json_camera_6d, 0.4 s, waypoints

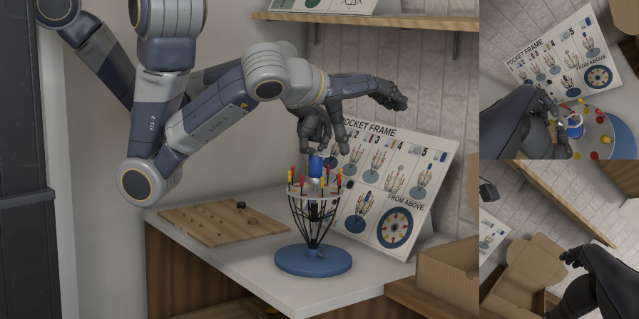R 217 -57 1146, 50 73 47, 72 -65 24, 96, tips 15 -12 123, 21 106 124, 4 106 125, -13 107 122, -28 104 102. L 164 -12 1479, 0 97 24, -62 19 -76, 13, tips 18 -27 107, 17 -65 108, 6 -44 67, -10 -41 59, -21 -41 54. Base. Camera 597, 0 -97 -24
{"right": {"position": [0.217, -0.057, 1.146], "rotation": [-0.481, -0.211, 0.851, 0.717, -0.653, 0.244], "gripper": 0.096, "thumb": [0.015, -0.012, 0.123], "index": [0.021, 0.106, 0.124], "middle": [0.004, 0.106, 0.125], "ring": [-0.013, 0.107, 0.122], "little": [-0.028, 0.104, 0.102]}, "left": {"position": [0.164, -0.012, 1.479], "rotation": [0.781, 0.153, -0.605, -0.624, 0.185, -0.759], "gripper": 0.013, "thumb": [0.018, -0.027, 0.107], "index": [0.017, -0.065, 0.108], "middle": [0.006, -0.044, 0.067], "ring": [-0.010, -0.041, 0.059], "little": [-0.021, -0.041, 0.054]}, "base": [0.000, 0.000, 0.000]}

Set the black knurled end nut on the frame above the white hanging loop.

{"right": {"position": [0.217, -0.057, 1.146], "rotation": [-0.481, -0.210, 0.851, 0.716, -0.654, 0.244], "gripper": 0.096, "thumb": [0.015, -0.012, 0.123], "index": [0.021, 0.106, 0.124], "middle": [0.004, 0.106, 0.125], "ring": [-0.013, 0.107, 0.122], "little": [-0.028, 0.104, 0.102]}, "left": {"position": [0.164, -0.019, 1.477], "rotation": [0.780, 0.154, -0.607, -0.626, 0.185, -0.757], "gripper": 0.018, "thumb": [0.017, -0.024, 0.107], "index": [0.017, -0.070, 0.108], "middle": [0.006, -0.044, 0.074], "ring": [-0.010, -0.041, 0.063], "little": [-0.022, -0.041, 0.058]}, "base": [0.000, 0.000, 0.000]}
